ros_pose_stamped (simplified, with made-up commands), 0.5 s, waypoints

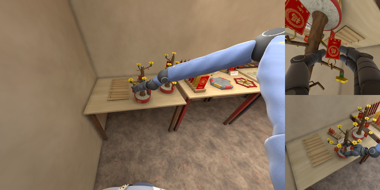R 841 84 202, 66 49 -57, -64 77 -9, 39, tips 0 -31 176, 15 28 177, -15 32 178. Base. Head 3 41. Camera 141 0 720, 75 4 -66, 5 -100 0
pose: {position: {x: 0.8408, y: 0.0837, z: 0.2016}, orientation: {x: -0.321, y: 0.826, z: 0.120, w: 0.448}}
gripper: {position: 0.0387}
thumb: {thumb_x: 0.0000, thumb_y: -0.0309, thumb_z: 0.1764}
index: {index_x: 0.0152, index_y: 0.0282, index_z: 0.1771}
middle: {middle_x: -0.0152, middle_y: 0.0324, middle_z: 0.1782}
base: {forward: 0.0000, left: 0.0000, turn_left: 0.000}
head: {pan: 0.053, tilt: 0.717}

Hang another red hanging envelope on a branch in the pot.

pose: {position: {x: 0.8402, y: 0.0832, z: 0.2021}, orientation: {x: -0.321, y: 0.826, z: 0.120, w: 0.448}}
gripper: {position: 0.0479}
thumb: {thumb_x: 0.0000, thumb_y: -0.0360, thumb_z: 0.1764}
index: {index_x: 0.0152, index_y: 0.0340, index_z: 0.1777}
middle: {middle_x: -0.0152, middle_y: 0.0350, middle_z: 0.1782}
base: {forward: 0.0000, left: 0.0001, turn_left: 0.000}
